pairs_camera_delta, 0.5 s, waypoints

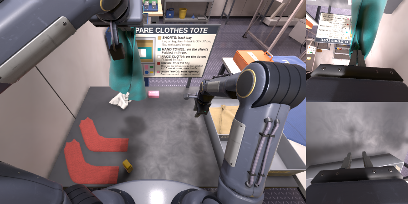R 248 59 775, 0 55 84, 1 -84 55, 33. L -78 -215 383, -1 -24 97, -100 0 0, 3. Base. Head 0 49. Camera 785, 0 -66 -75

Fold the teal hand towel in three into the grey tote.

L: position x=+0 y=+0 z=+0 rotation rx=+0.1 ry=+0.0 rz=+0.0 grip=-2 | base forward=+0 left=+0 turn_left=+0.0 | head pan=+0.1 tilt=-0.1
